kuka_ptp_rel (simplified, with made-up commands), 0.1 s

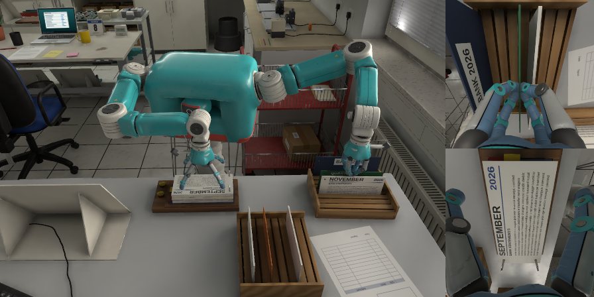R joints 93 12 -68 88 -94 94 128, 377 75 848, 0 1 -100, -83 56 1, 126, tips 0 -94 108, 95 0 109, 0 95 109, -94 0 110. L joints 78 123 -89 115 -75 71 58, 289 571 860, 0 0 -100, 60 80 0, 2, tips 0 8 123, 8 0 123, 0 -8 123, -8 0 123. Torso joints 322. Base. Camera 1230 325 1583, -80 -17 -57, -19 98 -2

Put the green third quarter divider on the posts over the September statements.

R: PTP_REL {A1 1.79, A2 0.47, A3 1.69, A4 0.31, A5 0.57, A6 0.33, A7 -1.38}
L: PTP_REL {A1 0.68, A2 0.68, A3 2.11, A4 -0.45, A5 1.10, A6 2.80, A7 -0.37}
L: GRIP(0.1)
